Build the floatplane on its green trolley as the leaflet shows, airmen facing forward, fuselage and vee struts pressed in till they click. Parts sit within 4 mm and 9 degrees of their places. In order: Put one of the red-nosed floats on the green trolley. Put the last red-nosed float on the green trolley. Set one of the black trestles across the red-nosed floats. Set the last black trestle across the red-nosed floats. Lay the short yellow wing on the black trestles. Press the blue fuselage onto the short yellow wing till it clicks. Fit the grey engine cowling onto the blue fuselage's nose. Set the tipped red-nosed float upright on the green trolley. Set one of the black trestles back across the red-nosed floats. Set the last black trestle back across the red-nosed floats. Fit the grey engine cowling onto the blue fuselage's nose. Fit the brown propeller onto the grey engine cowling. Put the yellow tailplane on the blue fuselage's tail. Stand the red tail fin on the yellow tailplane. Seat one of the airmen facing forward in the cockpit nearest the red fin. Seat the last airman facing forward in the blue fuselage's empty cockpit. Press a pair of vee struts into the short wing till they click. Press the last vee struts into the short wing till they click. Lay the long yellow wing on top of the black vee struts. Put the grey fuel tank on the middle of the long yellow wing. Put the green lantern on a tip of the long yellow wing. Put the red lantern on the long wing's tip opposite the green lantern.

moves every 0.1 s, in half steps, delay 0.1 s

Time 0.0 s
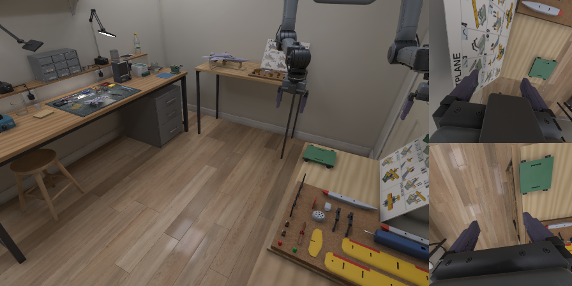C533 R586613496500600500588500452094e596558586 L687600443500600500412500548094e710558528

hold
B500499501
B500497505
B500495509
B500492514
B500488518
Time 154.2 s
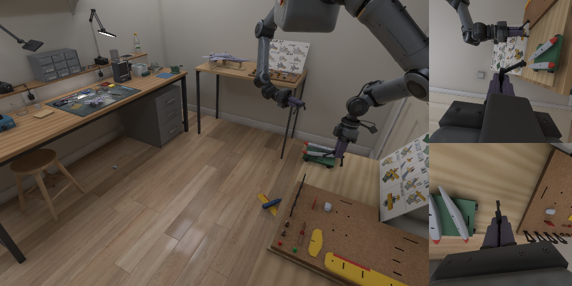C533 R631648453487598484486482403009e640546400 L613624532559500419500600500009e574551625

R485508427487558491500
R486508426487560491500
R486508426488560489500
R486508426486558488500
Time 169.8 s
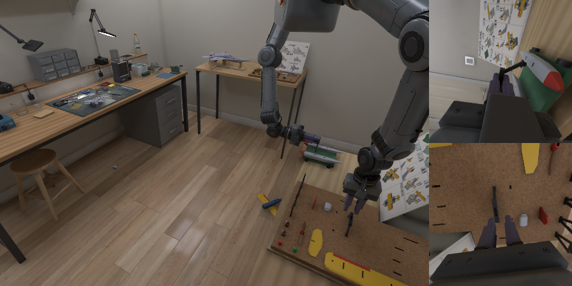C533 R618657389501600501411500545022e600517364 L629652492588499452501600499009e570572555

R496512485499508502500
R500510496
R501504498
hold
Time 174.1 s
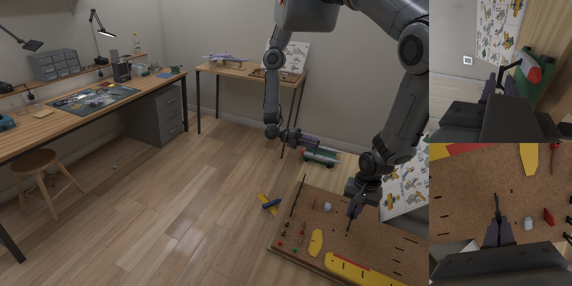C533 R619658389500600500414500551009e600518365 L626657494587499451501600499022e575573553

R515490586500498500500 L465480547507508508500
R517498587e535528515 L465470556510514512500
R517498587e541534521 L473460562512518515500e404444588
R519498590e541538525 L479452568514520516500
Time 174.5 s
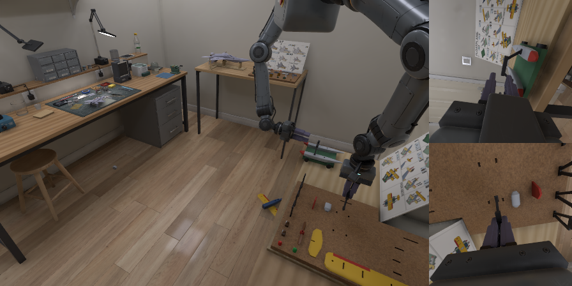C533 R622654408500600500414500550009e605522367 L618653503584507446495600505022e558567567

R517500598e545544531 L479446572516524517500
R520498607 L478442579516526517500
R521498609 L479442581516526517500
R520498607 L480444575516524517500
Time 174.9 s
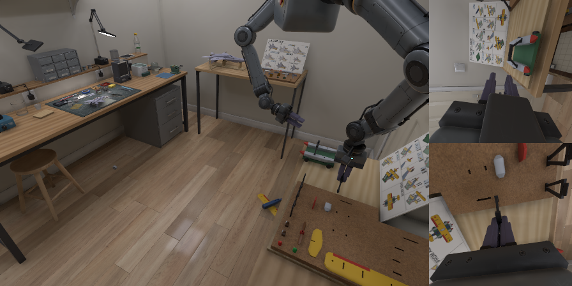C533 R626654430500600500414500550009e615532373 L613641519571525434483597519022e541551589

R520498607e555554564 L484454559513520513500
R522498607500498500500e555552573 L489466544509516509500
R524498608e550552579 L495480527504510506500
R519498608e544552585 L497488514501504503500
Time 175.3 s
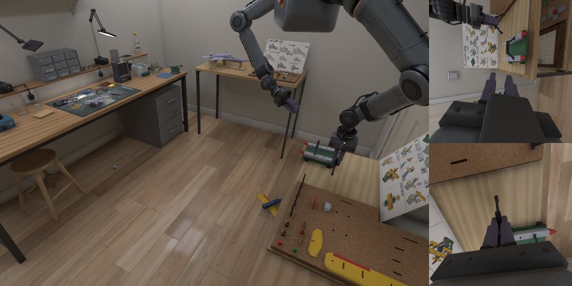C533 R631654454500600500413500550009e626544387 L609631533556540428477592533022e538536606

R518498606e538548589
R520498602e533540590 L500498500500500500500
R518502585e525532580
R512508564e516524562
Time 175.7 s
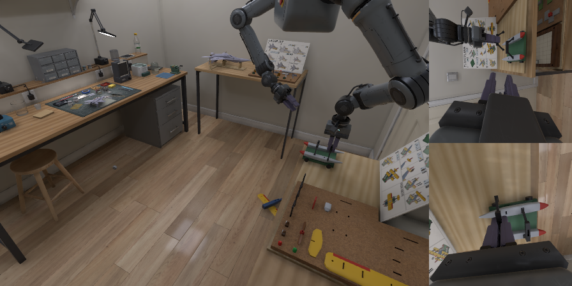C533 R635653478500600500413500549009e635554407 L609630535554541427476591534022e538534608

R504512536
R504512515
R501508503
hold
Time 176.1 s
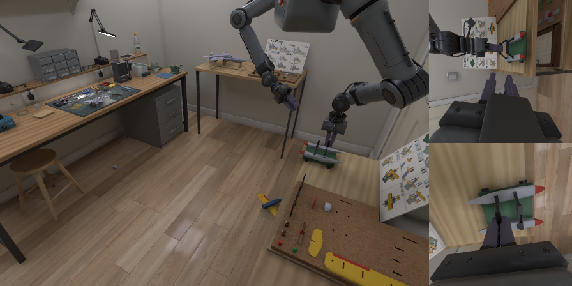C533 R637655487500600500413500549009e637558416 L609630535554541427476591533022e538534609

hold
hold
R501504498
R502508501
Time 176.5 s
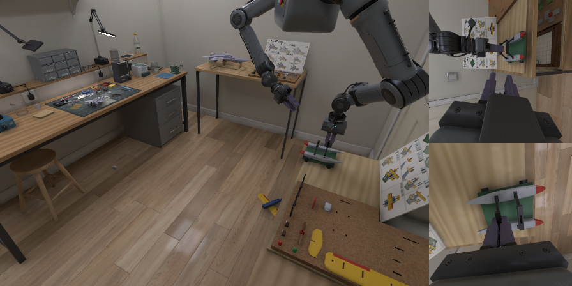C533 R637656487500600500413500549009e637558416 L609630535554541427476591533022e538534608

R500510500
R500510500
R500510500
R500510500
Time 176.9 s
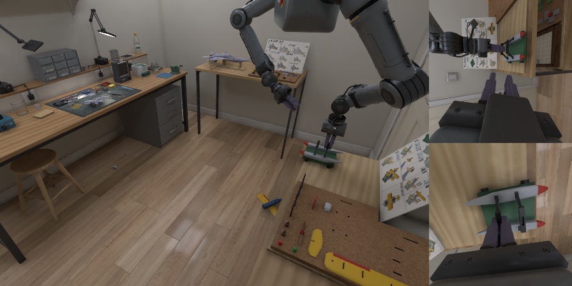C533 R637658487500600500413500549009e637558417 L609630535554541427476591533022e538535608

hold
R500502500
hold
hold
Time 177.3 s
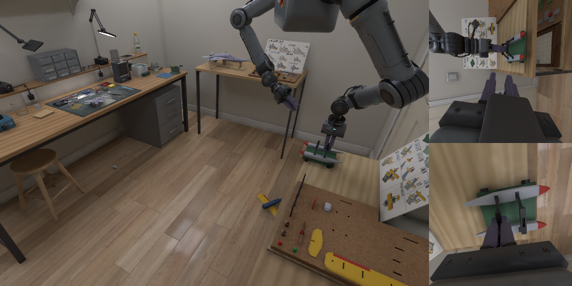C533 R637659487500600500413500549009e637558417 L609630535554541427476591533022e538534608

hold
R500502500500500500513
hold
hold
hold
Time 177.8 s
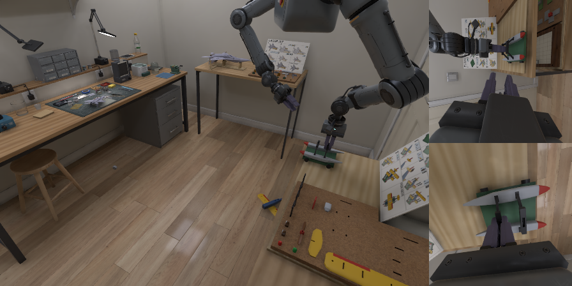C533 R638659487500600500413500549010e637558417 L609630535554541427476591533022e538535608

hold
hold
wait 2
R500478500 L509500500500496509526
R497456496 L521498502496490521500
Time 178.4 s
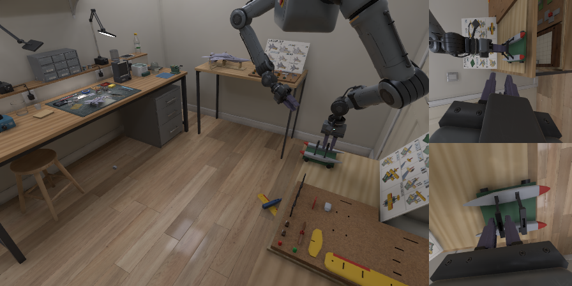C533 R637657487500600500413500549022e637558416 L609630535554543427473590533022e538534608

R488444476 L536496500493482532500
R473440451 L547496499493476541500e486506470
R458448427 L553496498492470547500
R452460413e470460413 L556494499493466550500
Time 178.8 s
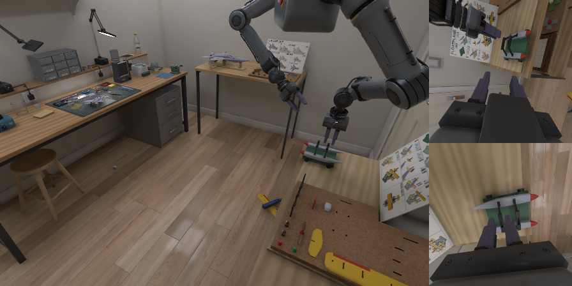C533 R633646480500600501413500549022e635555409 L617629535552553433447582523048e536535605

R447468406e462452407 L557494502494464548500
R448472409 L555494501493462546500
R454476423 L555494501494460544500
R465482440 L555492501494458544500
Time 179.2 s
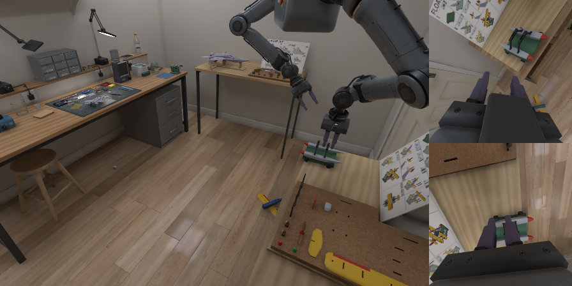C533 R622639460500600500413500550022e627546389 L630628535548567444418557499048e536540597

R479490462 L557492502494456542500
R488494478 L556494504498454539500
R496498491 L556494504499452538500
L555492501497452537500e537552440
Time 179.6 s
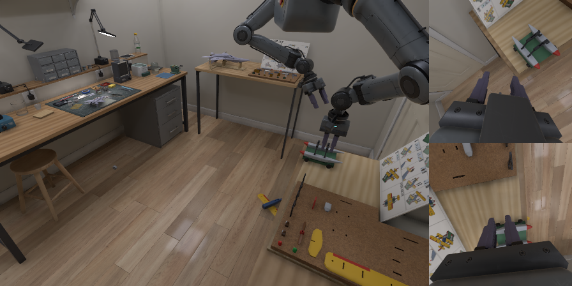C533 R617637453500600500413500549022e619539380 L643626536542580457410529467048e540550589

L555492503498450535500
L556494504500448531500
L555494503503448530500
L555492501503446529500
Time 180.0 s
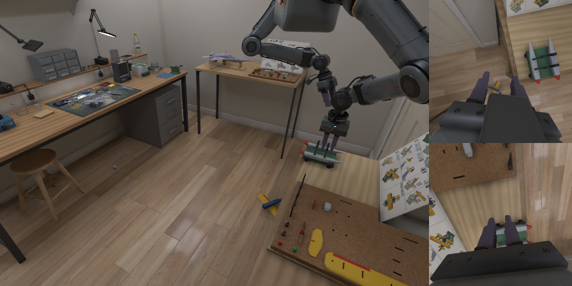C533 R617637453500600500413500549022e619539380 L655624536534589471425507434048e550561575

L555490501503446526500
L554490505505446525500
L554490505507446521500
L553490506509446518500
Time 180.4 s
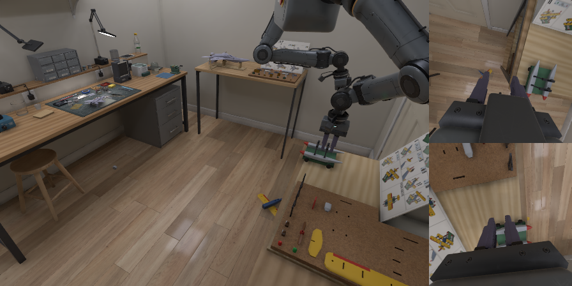C533 R617637452500600500413500549022e619539380 L667622536524596486459497409048e566571573

L540494505507456513500
L530496502504468509500
L518498500504480506500
L512496499501488503500
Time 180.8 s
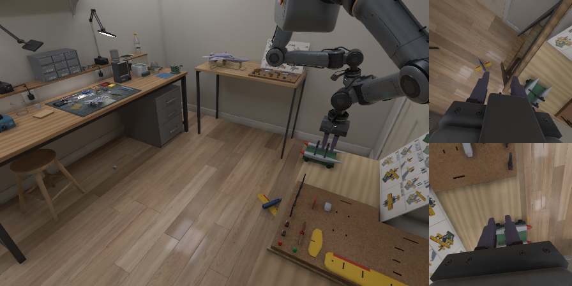C533 R617637453500600500413500549022e619539380 L676621537518598497488499401048e586576582

hold
hold
hold
hold
B498501498
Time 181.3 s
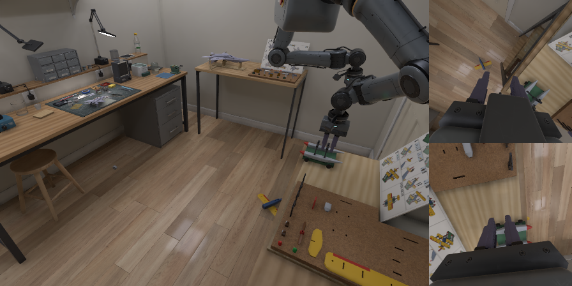C533 R617637453500600500413500549022e619539380 L677620537517598498492499400048e588576582

B492503492
B484506483
L497502501502500501500 B476510474
B469513467
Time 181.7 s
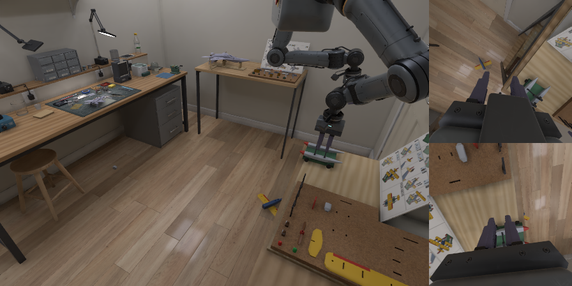C533 R611637454500600500415500553022e612539380 L673620536517598497488500401048e587576584

B462516459
B455519452
B450522446
B446525441
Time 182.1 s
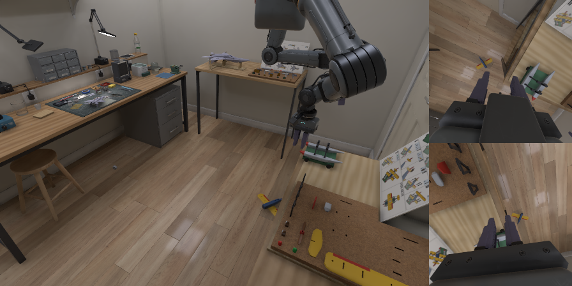C533 R586637460500600500423500564022e581539387 L659621533517599496475500403048e582576592

B443526437
B441527434
B439528433
B438529433
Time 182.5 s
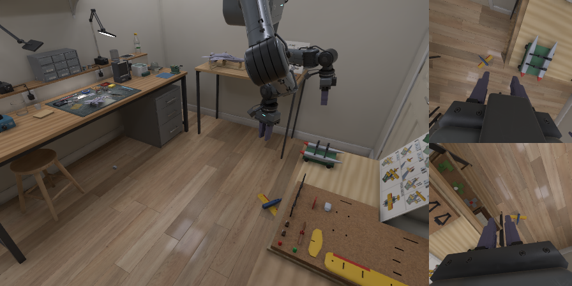C533 R553637475500600500437500578022e534539404 L639621533515599493456500410048e575576605

B439529433
B441528434
B444526437
B447524442
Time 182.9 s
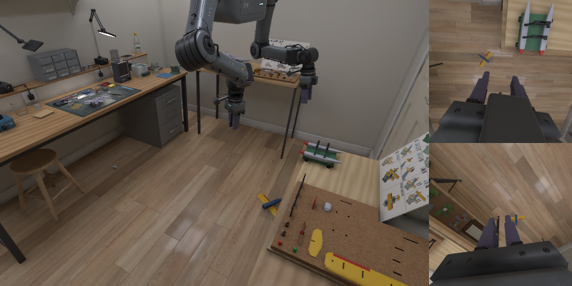C533 R522637499500600500454500589022e488539433 L618621538514599490439500421048e570576621

B451521447
B456519453
B463516459
B470513467
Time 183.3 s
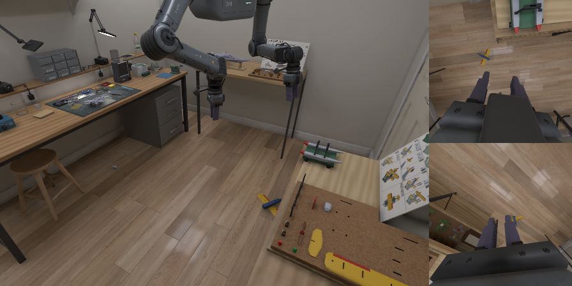C533 R501637521500600500469500595022e456539463 L602621544512599488427500432048e568576635

B477510475
B485506483
B493502492
hold
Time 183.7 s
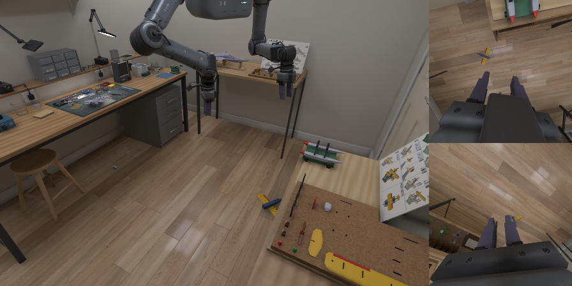C533 R494637532500600500476500597022e442539480 L596621547511599487422500437048e568576642

hold
hold
hold
hold
R500502500 L500502500
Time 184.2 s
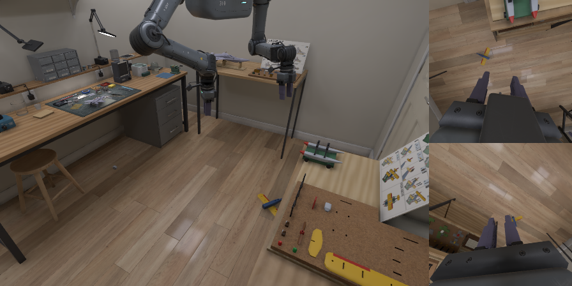C533 R494637531500600500476500597022e442539479 L596621547511599487422500437048e568576641

R500508500e500508500 L500508500e500508500
R500514500e500514500 L500514500e500516500
R500520500e500520500 L500520500e500522500
R500524500e500526500 L500524500e500526500
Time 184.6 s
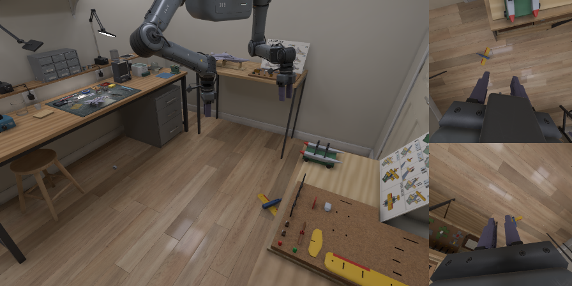C533 R494639531500600500476500597022e442540479 L596623547511599487422500437048e568578641

R500532500e500534500 L500532500e500534500
R500538500e500538500 L500538500e500540500
R500544500e500542500 L500542500e500540500
R500548500e499542502 L500548500e500540500
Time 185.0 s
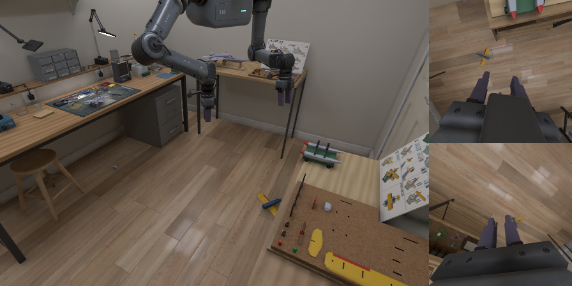C533 R494647531500600500476500597022e442547479 L596631547511599487422500437048e568585641

R499550502e499542502 L500552500e499540502
R500544500e499542502 L500544500e499540502
R500540500e500540500 L500540500e500540500
R500540500e500540500 L500540500e500540500
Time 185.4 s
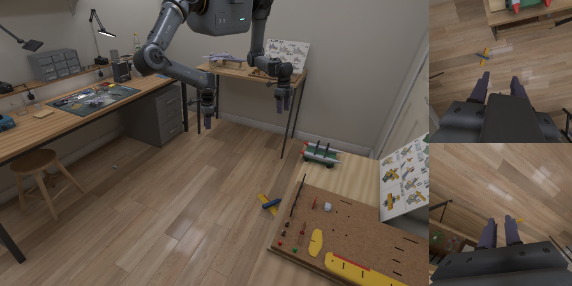C533 R494658531500600500476500597022e442557480 L596641547511598487422500437048e568594641

R500540500e500540500 L500540500e500540500
R500536500e500538500 L500536500e500540500
R500538500e500538500 L500538500e500540500
R500538500e500540500 L500538500e500540500
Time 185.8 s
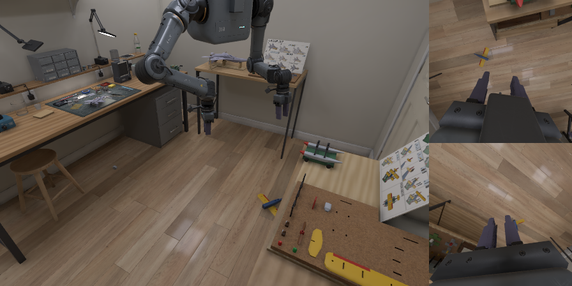C533 R494666531500600500476500597022e442566480 L596650547511599487422500437048e568603641

R500540500e500540500 L499540502e500540500
R500540500e500540500 L500540500e500540500
R500542500e500540500 L500542500e500540500
R500540500e500540500 L500540500e500540500
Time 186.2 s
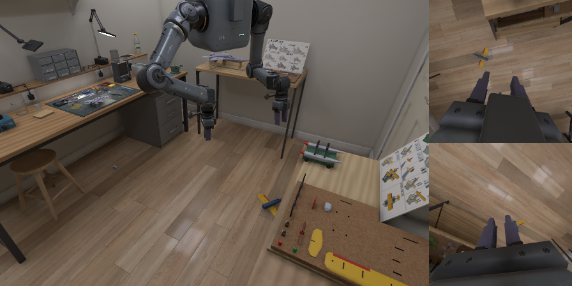C533 R494677531500600500476500597022e442577480 L596660547511599487422500437048e568614641

R500538500e500540500 L500538500e500540500
R500536500e500538500 L500538500e500540500
R500542500e500540500 L500542500e500540500
R500542500e500540500 L500542500e500540500
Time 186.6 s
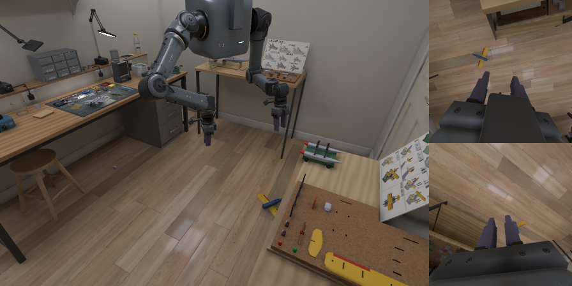C533 R494686531500600500476500597022e442586480 L596669547511599487422500437048e568623641

R500540500e500540500 L500540500e500540500
R500538500e500538500 L500536500e500540500
R500538500e500540500 L500536500e500540500
R500540500e500540500 L500542500e500540500
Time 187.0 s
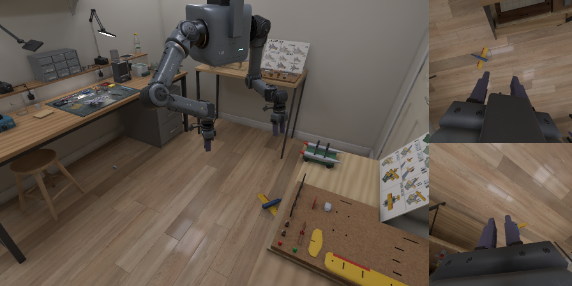C533 R494693531500600500476500597022e442593480 L596677547511599487422500437048e568630641

R500540500e500540500 L500542500e500540500
R500538500e500540500 L500538500e500540500
R500540500e500540500 L500538500e500540500
R500540500e500540500 L500540500e500540500
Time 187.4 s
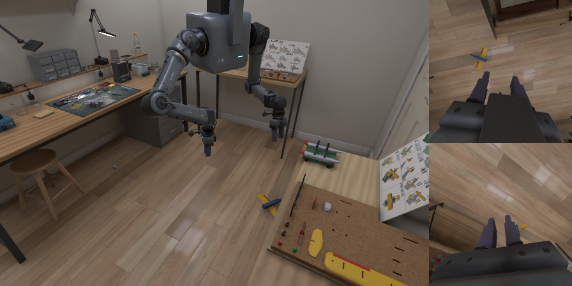C533 R494702531500600500476500597022e442602480 L596686547511599487422500437048e568639641

R500540500e500540500 L500540500e500540500
R500540500e500540500 L500540500e500540500
R500540500e500540500 L500540500e500540500
R500540500e500540500 L500540500e500540500
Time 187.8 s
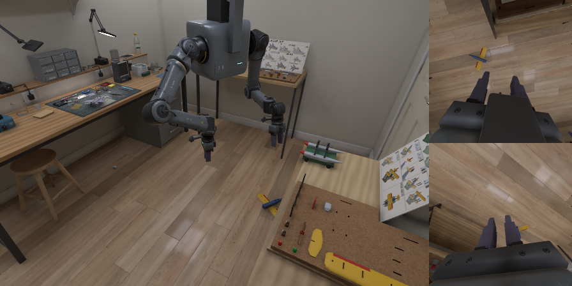C533 R494711531500600500476500597022e442611480 L596695547511599487422500437048e568648641

R500538500e500540500 L500538500e500540500
R500540500e500540500 L500540500e500540500
R500540500e500540500 L500540500e500540500
R500542500e500540500 L500542500e500540500
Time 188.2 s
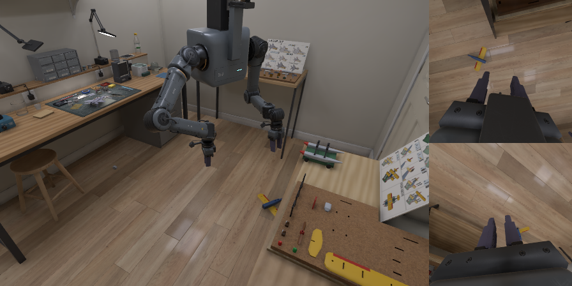C533 R494720531500600500476500597022e442620480 L596704547511599487422500437048e568656641

R500538500e500540500 L500538500e500540500
R500538500e500540500 L500538500e500540500
R500540500e500540500 L500540500e500540500
R500538500e500538500 L500538500e500540500
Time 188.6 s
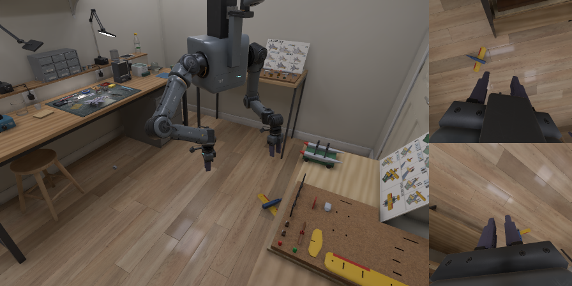C533 R494729531500600500476500597022e442629480 L596713547511599487422500437048e568665641

R500532500e499536497 L500532500e502540501
R500524500e499532497 L500524500e503536499
R500518500e500524500 L500518500e503526499
R500514500e500514500 L501512498e500514500
